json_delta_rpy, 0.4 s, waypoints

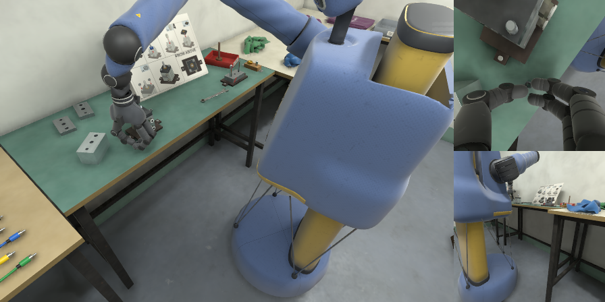R 553 344 826, 1 0 -100, -95 -30 -1, 1, tips 0 -14 159, 15 12 159, -15 8 159. Base. Camera -19 752 1420, 33 -64 -69, -87 -49 4

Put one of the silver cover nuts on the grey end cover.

{"arm": {"position": {"x": -0.1, "y": -0.4, "z": -7.0}, "grip": 0.00, "thumb": {"thumb_x": 0.0, "thumb_y": 2.3, "thumb_z": -1.3}, "index": {"index_x": 0.0, "index_y": -3.0, "index_z": 0.0}, "middle": {"middle_x": 0.0, "middle_y": -0.2, "middle_z": 0.1}}}
